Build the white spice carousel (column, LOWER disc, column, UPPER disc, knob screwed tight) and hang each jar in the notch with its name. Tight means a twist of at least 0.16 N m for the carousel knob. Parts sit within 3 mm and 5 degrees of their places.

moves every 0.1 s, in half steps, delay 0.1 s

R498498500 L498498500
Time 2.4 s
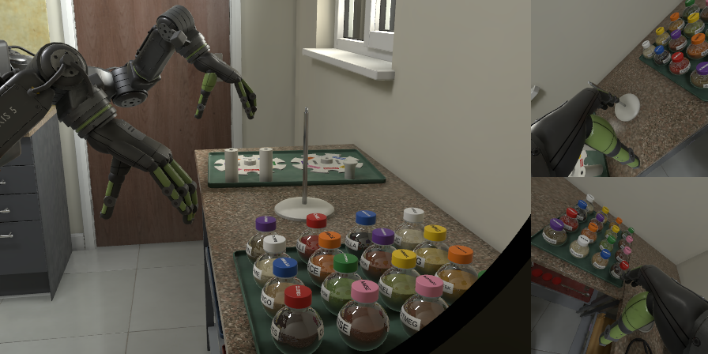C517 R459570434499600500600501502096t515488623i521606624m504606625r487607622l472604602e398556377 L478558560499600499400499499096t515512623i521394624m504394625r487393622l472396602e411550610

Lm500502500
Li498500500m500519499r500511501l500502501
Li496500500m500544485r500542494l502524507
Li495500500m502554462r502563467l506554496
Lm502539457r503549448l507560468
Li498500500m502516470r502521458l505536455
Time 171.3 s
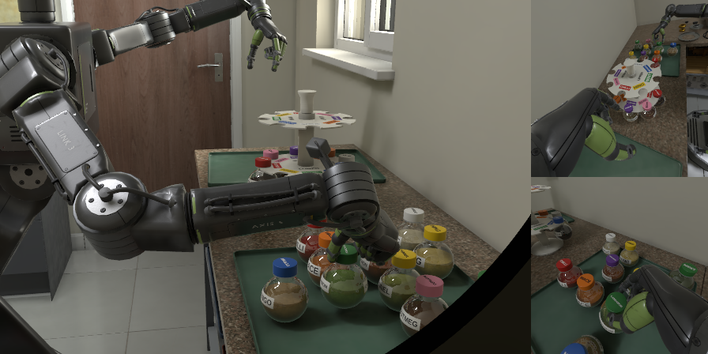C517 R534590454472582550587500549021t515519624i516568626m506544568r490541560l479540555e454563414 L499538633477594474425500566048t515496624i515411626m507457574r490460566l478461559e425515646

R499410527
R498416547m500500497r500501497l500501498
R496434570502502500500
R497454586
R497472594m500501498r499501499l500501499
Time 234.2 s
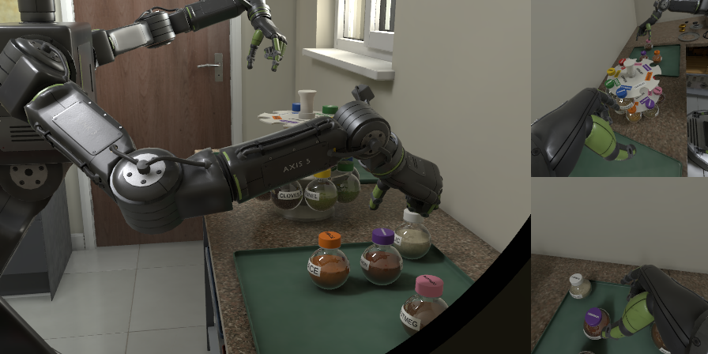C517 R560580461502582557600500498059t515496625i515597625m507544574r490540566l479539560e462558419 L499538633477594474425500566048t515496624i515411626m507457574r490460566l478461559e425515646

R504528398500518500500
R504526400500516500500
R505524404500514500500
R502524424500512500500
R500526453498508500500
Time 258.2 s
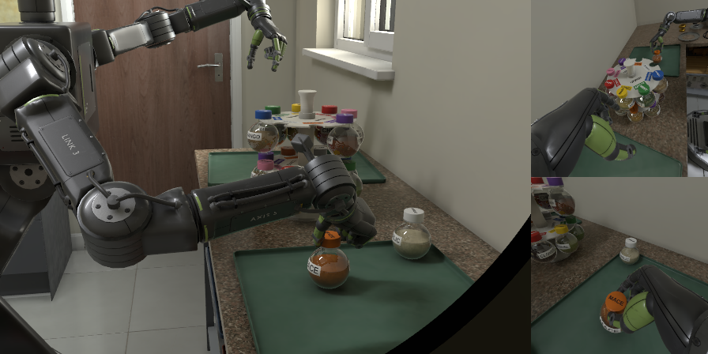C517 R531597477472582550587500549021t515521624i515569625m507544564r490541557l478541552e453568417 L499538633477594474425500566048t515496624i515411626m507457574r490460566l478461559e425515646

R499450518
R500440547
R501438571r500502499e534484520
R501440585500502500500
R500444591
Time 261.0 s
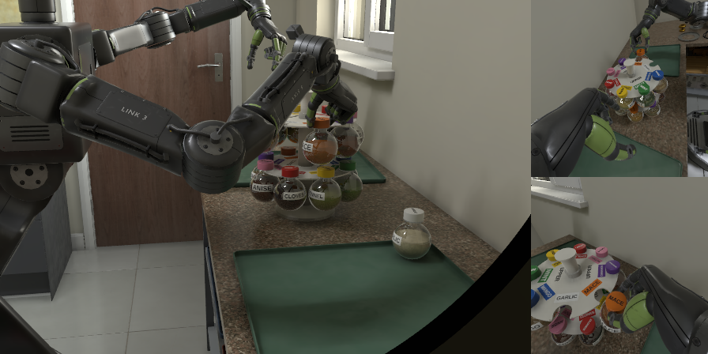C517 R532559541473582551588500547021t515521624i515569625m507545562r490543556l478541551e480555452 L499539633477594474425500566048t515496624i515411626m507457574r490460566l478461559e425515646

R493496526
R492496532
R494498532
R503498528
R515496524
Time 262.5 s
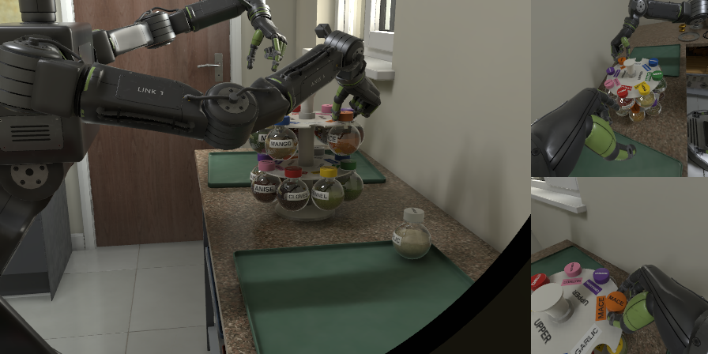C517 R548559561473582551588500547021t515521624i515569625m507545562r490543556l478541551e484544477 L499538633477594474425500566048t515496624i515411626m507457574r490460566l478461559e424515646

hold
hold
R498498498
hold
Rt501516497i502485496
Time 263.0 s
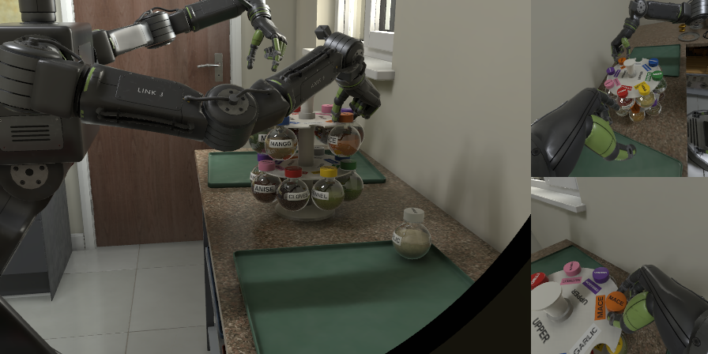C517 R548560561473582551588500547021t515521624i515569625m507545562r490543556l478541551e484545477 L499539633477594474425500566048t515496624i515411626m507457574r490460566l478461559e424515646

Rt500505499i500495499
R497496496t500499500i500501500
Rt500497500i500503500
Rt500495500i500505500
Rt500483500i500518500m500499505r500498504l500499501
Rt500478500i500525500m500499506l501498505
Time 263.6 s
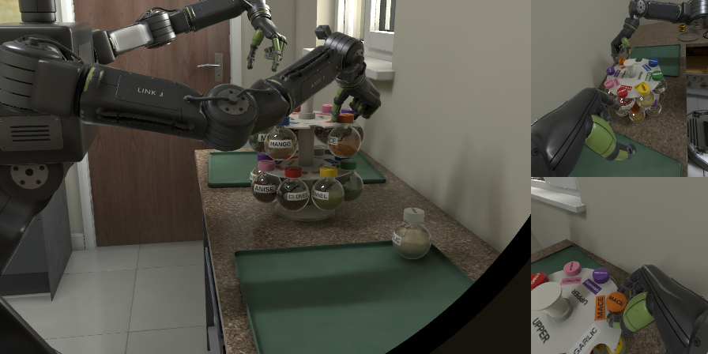C517 R548560561473582551588499547029t515516624i515575625m507545563r490543556l478541551e484545477 L499539633477594474425500566048t515496624i515411626m507457574r490460566l478461559e424515646

Rt500484500i500519500m500500506r500498507l501499504
Rm500500506r500500504
Rm500500505r500500502l500500502
R499496494m500499504r500500502
R506488487l500500502
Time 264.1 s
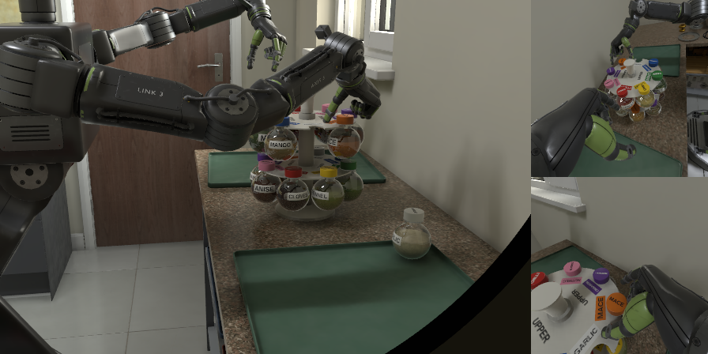C517 R548560561473582551588500547059t515496624i514598626m507544573r490541563l478540556e484545477 L499539633477594474425500566048t515496624i515411626m507457574r490460566l478461559e424515646

R515482473r500500502l500500502
R528490450500506500500r500500502
R536506432500512500500e505494471
R539528424500518500500r500499501l501500501
R534544421500522500500
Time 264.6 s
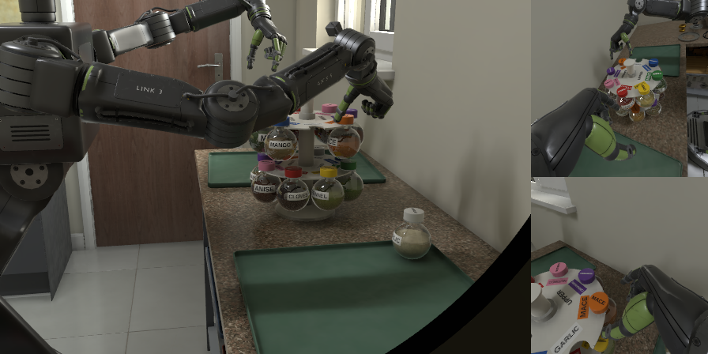C517 R555559549477582552591499542059t515496624i514598626m507543574r490541566l478540559e485544470 L499538633477594474425500566048t515496624i515411626m507457574r490460566l478461559e424515646

R532552421500524500500l500499501
R533550423500524500500
R531550425502522500500
R531550423502522500500
R533552423500522500500
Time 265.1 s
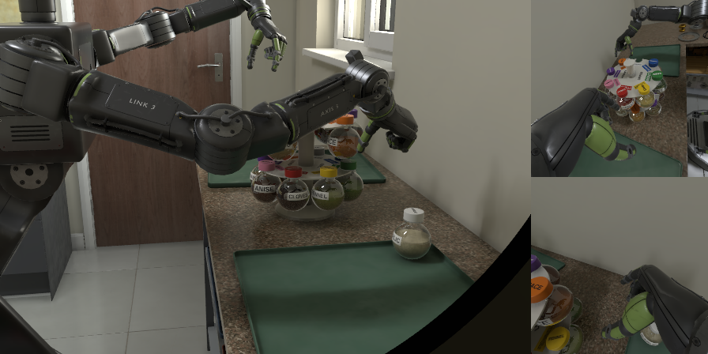C517 R566574528488582556598500521059t515496624i514598626m507543574r490540566l478539560e482553459 L499539633477594474425500566048t515496624i515411626m507457574r490460566l478461559e424515646

R533552423500524500500
R531548427500522500500
R527544434500520498500
R518538454500514498500
R508530476500508500500
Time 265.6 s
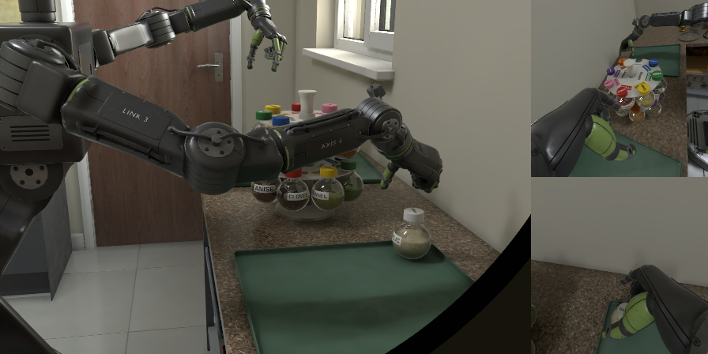C517 R575588509500582557600500501059t514496624i514598626m507543574r490540566l478539560e480557454 L499539633477594474425500566048t515496624i515411626m507457574r490460566l478461559e424515646

R501516492
hold
hold
hold
R497512496t501512500i501489500
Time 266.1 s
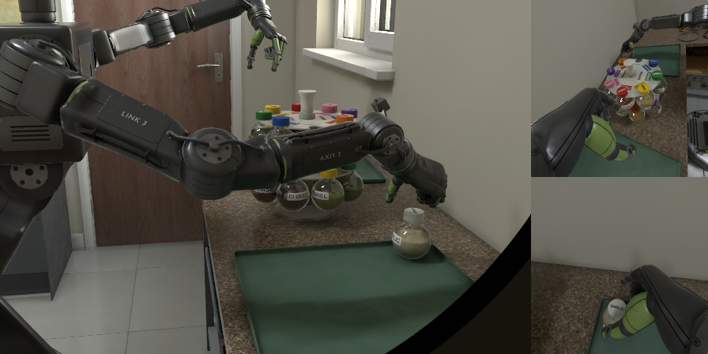C517 R576591508501582557600500499059t514496624i514598626m507543574r490540566l478539560e479558454 L499539633477594474425500566048t515496624i515411626m507457574r490460566l478461559e424515646

R497528494e499502504
R495532495t500511500i500490500
R497526494t500511500i500490500
R497516496t500511500i500489500
Rt500510500i500490500
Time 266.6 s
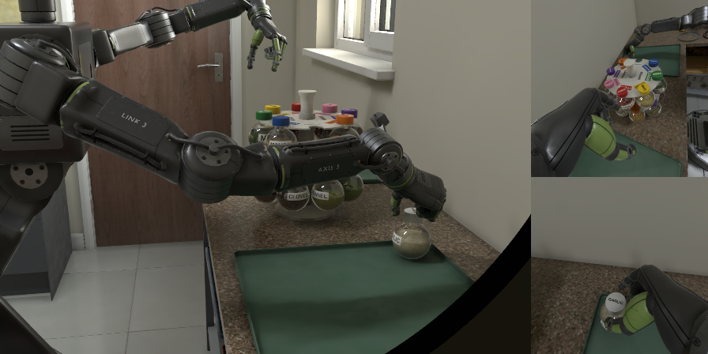C517 R576598507501582557600500499031t515515625i515579626m507543574r490540566l478539560e479560454 L499539633477594474425500566048t515496624i515411626m507457574r490460566l478461559e424515646

Rt500509500i500488500
Rt500509500i500487500
R495498497t500503500i500498500
Rt500506498i501492497m500500499r500500499l501500499
Rt501514496i502484495m500500497r500500497l501500497
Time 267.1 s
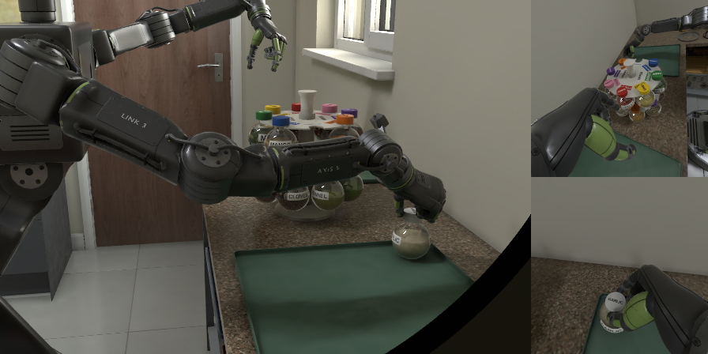C517 R576598507501582557600500499022t515521625i515572626m507543574r490540566l479539560e479560454 L499539633477594474425500566048t515496624i515411626m507457574r490460566l478461559e424515646

R498498498t502519495i503479494
R498494498t502520495i503481495m500500497r500500497l501500497
R496480499500496500500t502521495i503480494m500500497r500500497l501501497
R492462501500492500500m500500497
R478446512500486500500m500500497r500500497l500500498
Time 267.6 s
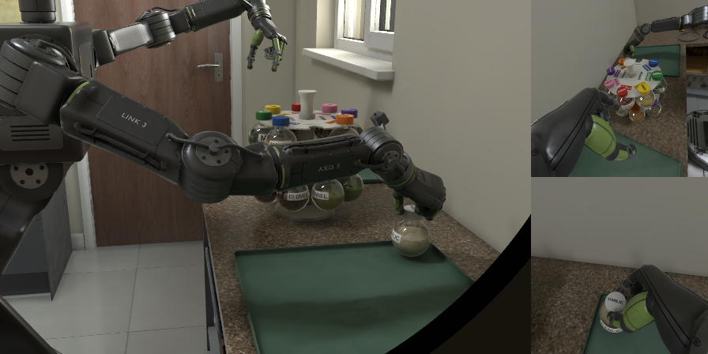C517 R575595507499582557600500502020t515521624i516570625m507543569r491540561l480540555e479559454 L499539633477594474425500566048t515496624i515411626m507457574r490460566l478461559e424515646

R460436524500482500500m500500497l500500498
R443438535502482500500i502480495m500500497r499500497l500500498
R433444543502482500500
R429448546500480500500m500501498r500501498l500501499
R431448545500480500500
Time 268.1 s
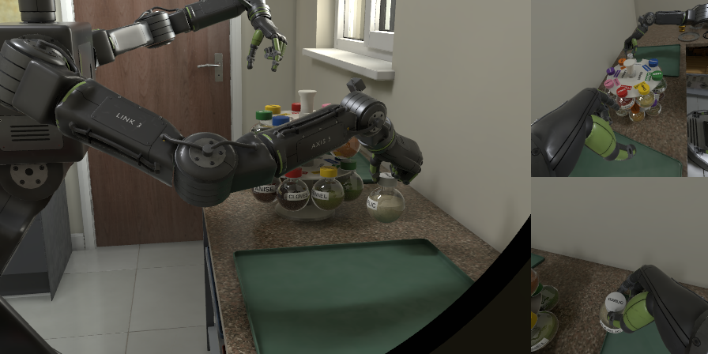C517 R560579518490582556598499519021t515521624i514570625m507544565r490540557l479540552e478559447 L499538633477594474425500566048t515496624i515411626m507457574r490460566l478461559e424515646

R431448545500480502500
R431448543500480502500m500501499r499502499l500501499e506486497
R431446545500480502500
R431446547502480500500
R436452550502480500500
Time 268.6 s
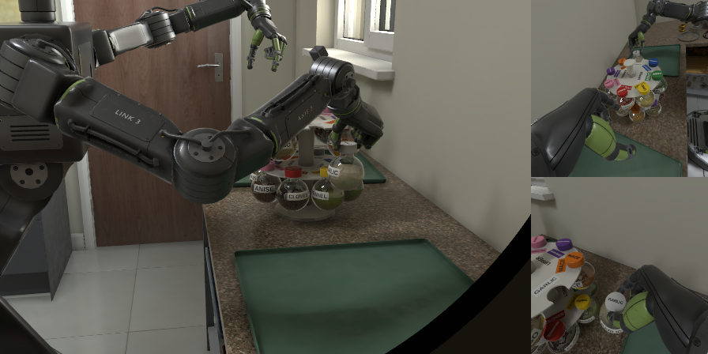C517 R539564532479582553592499538021t515521624i514570625m507545563r490542556l478541551e478556446 L499539633477594474425500566048t515496624i515411626m507457574r490460566l478461559e424515646

R446460549500480500500
R463472541500486502500
R479484530500490502500
R490494514
R496496503
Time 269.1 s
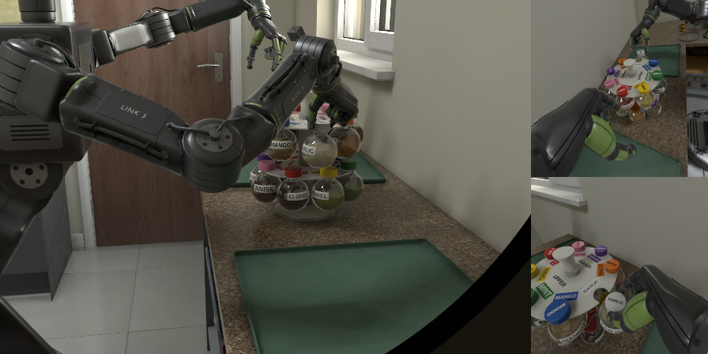C517 R532559541473582550588500547021t515521624i514570625m507545563r490542556l478541551e481554452 L499539633477594474425500566048t515496624i515411626m507457574r490460566l478461559e424515646

hold
hold
R498496511
R496496525
R494496532
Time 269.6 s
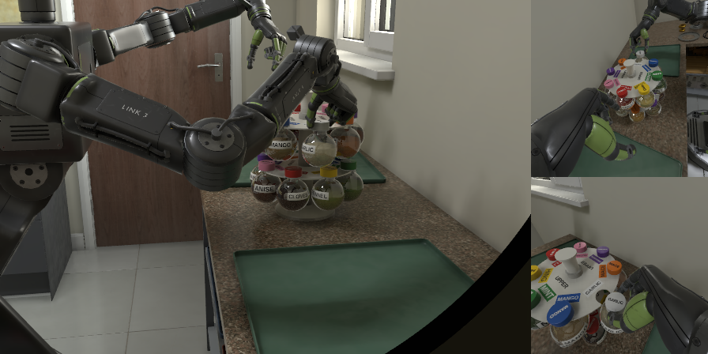C517 R532559544473582550588500547021t515521624i514570625m507545563r490542556l478541551e481554454 L499538633477594474425500566048t515496624i515411626m507457574r490460566l478461559e424515646

R491498530t501520495r500501500
R493498526
R496498521
R498500511
hold
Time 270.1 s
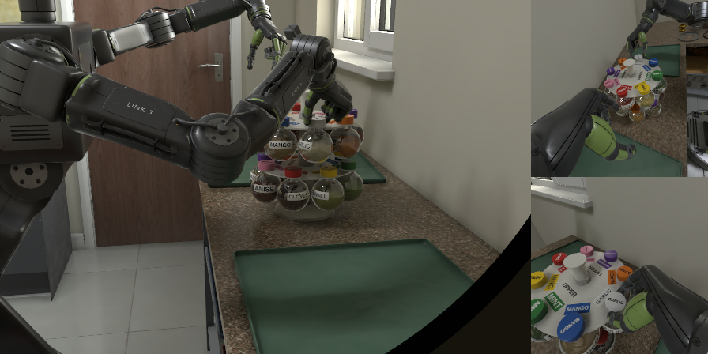C517 R531560551473582550588500547021t515521624i514570625m507545563r490543556l478541551e482554459 L499539633477594474425500566048t515496624i515411626m507457574r490460566l478461559e424515646

R497502496
R497502496
R497502496
hold
hold
hold
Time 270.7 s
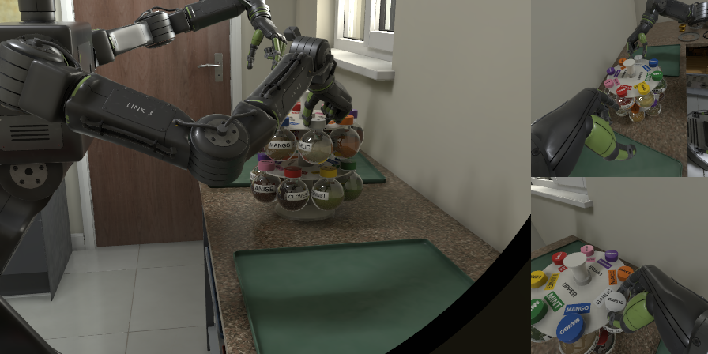C517 R531560551473582550588500547021t515521624i514570625m507545563r490543556l478541551e482554459 L499539633477594474425500566048t515496624i515411626m507457574r490460566l478461559e424515646

Rt501510498i502490498
Rt499500500i500499500
Rt500498500i500502500
Rt500496500i500504500
Rt500491500i500512500m500499503r500499502l500499501
Rt500490500i500513500m500499506r500498504l501497503
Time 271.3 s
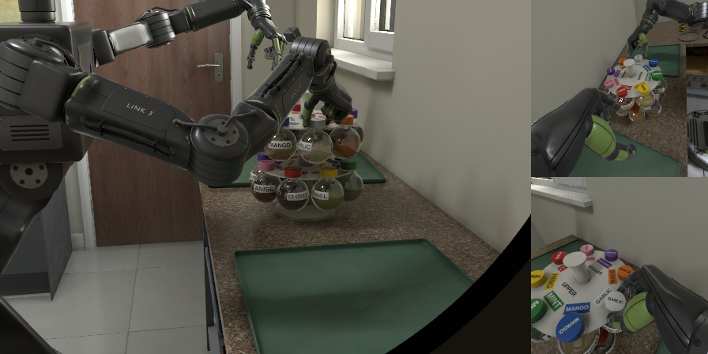C517 R531561551473582550588500547030t515515624i515576626m507545564r490542557l478541551e482554459 L499539633477594474425500566048t515496624i515411626m507457574r490460566l478461559e424515646

Rt500494500i500508500m500498507r500499503l500498505
Rt500499500m500500506r500499506
Rm500500505l500500502
Rr500499505l501500502
R500492490r500500502
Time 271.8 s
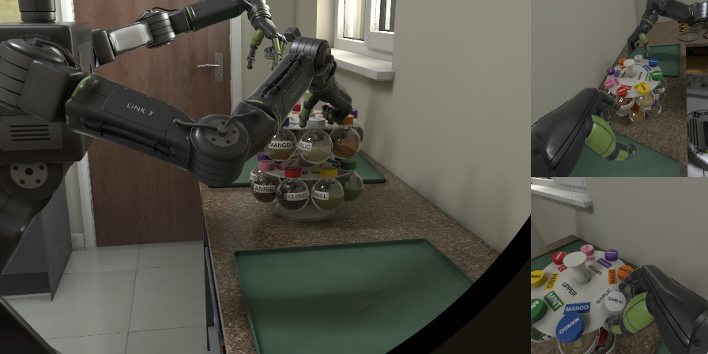C517 R531560551473582550588500547038t515510624i515584626m507543573r490540564l478539557e482554459 L499539633477594474425500566048t515496624i515411626m507457574r490460566l478461559e424515646

R504482477i500499500r500500502l501500502
R508470456r500500501l500500502
R508460433
R505454418
R500454411
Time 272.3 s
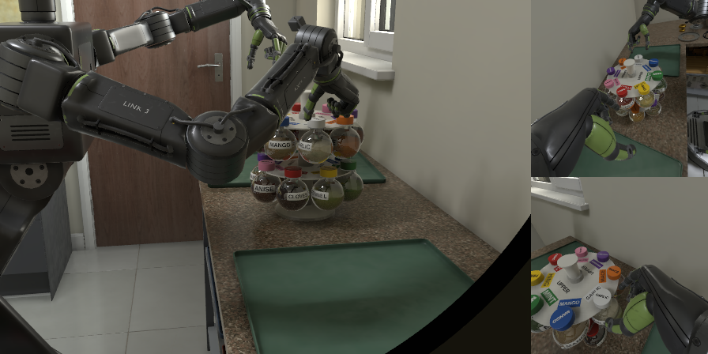C517 R533552537473582550588500547038t515510624i515583626m507543574r490540566l478539559e481551451 L499539633477594474425500566048t515496624i515411626m507457574r490460566l478461559e424515646

R498454409e492476443
R496456413
R497464427
R497474450
R499484470
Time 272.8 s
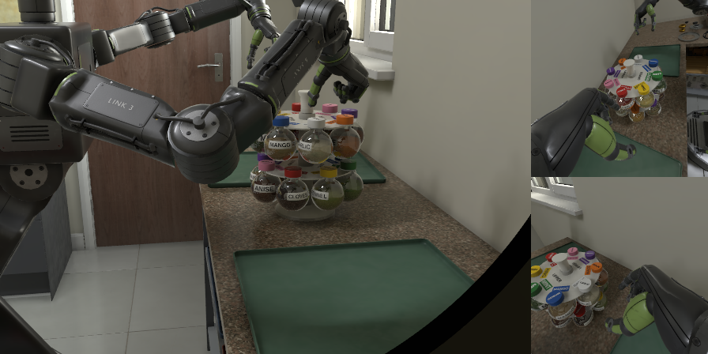C517 R532542517473582550588500547038t515510624i515583626m507543574r490540566l478539559e479546438 L499538633477594474425500566048t515496624i515411626m507457574r490460566l478461559e425515646

hold
R497498496
hold
hold
hold
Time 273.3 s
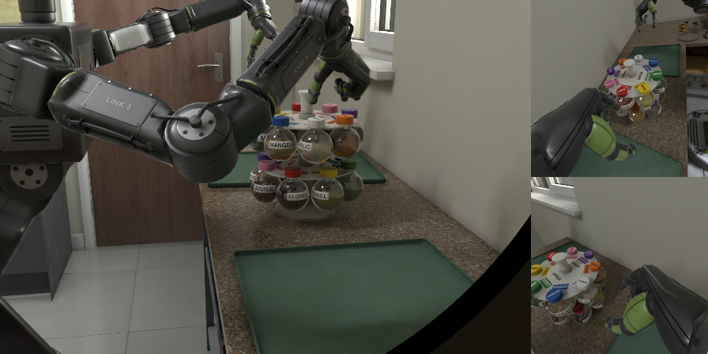C517 R532542516473582550588500548038t515510624i515583626m507543574r490540566l478539559e479546437 L499539633477594474425500566048t515496624i515411626m507457574r490460566l478461559e425515646

hold
hold
hold
hold
hold
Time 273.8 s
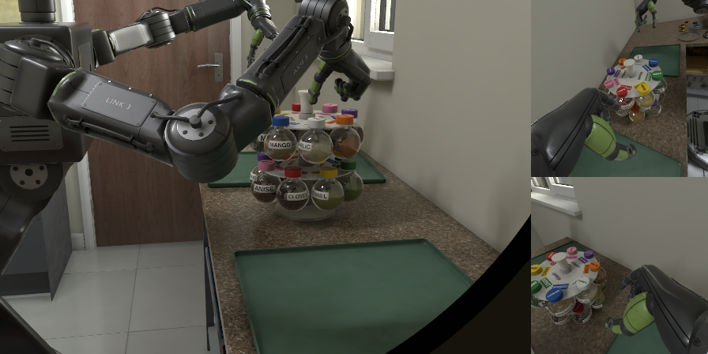C517 R532542516473582550588500548038t515510624i515583626m507543574r490540566l478539559e479546437 L499539633477594474425500566048t515496624i515411626m507457574r490460566l478461559e425515646

done
